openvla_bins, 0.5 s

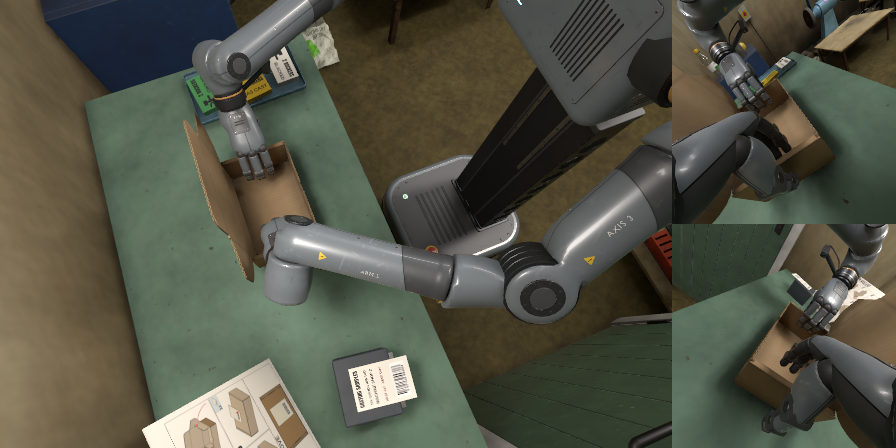R -173 -158 878, 1 29 96, 32 91 -28, 73, tips 17 2 124, 28 91 125, 6 91 125, -17 92 121. L -94 43 816, 2 29 96, 38 88 -28, 30, tips 17 -24 124, 26 -70 125, 6 -70 125, -15 -70 121. Base. Camera 1657, -1 -29 -96

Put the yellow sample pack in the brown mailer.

121 89 83 128 127 125 194 128 128 128 128 128 128 128 128 128 128 128 128 136 118 69 131 119 107 80 128 128 128 128 128 128 128 128 128 128 128 128 128 128 128
